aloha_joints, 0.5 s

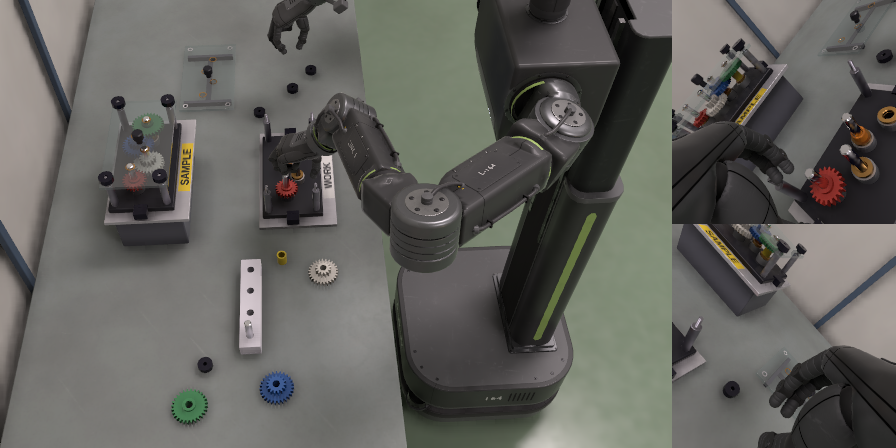R joints 121 66 -123 127 65 -56 60, 481 -224 153, 0 1 -100, 98 18 0, 20, tips 13 23 105, 20 55 105, 6 56 105, -8 34 55, -18 33 50. L joints 103 45 -109 126 55 -61 73, 474 90 124, 1 -1 -100, -94 34 -1, 43, tips 13 -11 105, 20 -67 105, 5 -67 106, -9 -34 54, -18 -32 49. Torso joints 710. Base. Camera 457 999 1173, -3 -60 -80, -100 5 0
[1.805, 0.793, -1.903, 2.203, 0.968, -1.061, 1.269, 0.53, 0.013, -0.011, 0.105, 0.020, -0.067, 0.105, 0.005, -0.067, 0.106, -0.009, -0.034, 0.054, -0.018, -0.032, 0.049, 2.111, 1.144, -2.154, 2.222, 1.129, -0.975, 1.053, 0.25, 0.013, 0.023, 0.105, 0.020, 0.055, 0.105, 0.006, 0.056, 0.105, -0.008, 0.034, 0.055, -0.018, 0.033, 0.050, 0.710, 0.000, 0.000, 0.000]

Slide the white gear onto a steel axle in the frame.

[1.785, 1.286, -1.989, 2.328, 0.961, -0.911, 0.911, 0.52, 0.013, -0.012, 0.105, 0.020, -0.067, 0.105, 0.005, -0.067, 0.106, -0.009, -0.034, 0.055, -0.018, -0.032, 0.050, 2.110, 1.142, -2.155, 2.220, 1.130, -0.975, 1.053, 0.25, 0.013, 0.023, 0.105, 0.020, 0.055, 0.106, 0.006, 0.056, 0.105, -0.008, 0.034, 0.055, -0.018, 0.033, 0.050, 0.710, 0.000, 0.000, 0.000]
